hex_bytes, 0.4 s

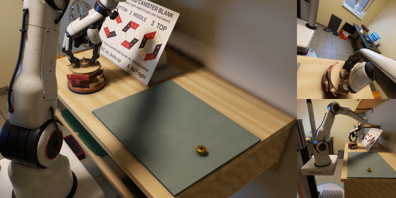R -232 554 1043, 0 100 -1, -99 0 -12, 42, tips 21 35 177, 34 99 178, 9 98 177, -14 60 81, -32 58 73. Base. Camera 661, 1 57 82, 100 -2 0

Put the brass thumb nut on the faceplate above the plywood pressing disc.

7FF80273D800800800AE980080080080080080080181080D7F87D18538117EA855800800800
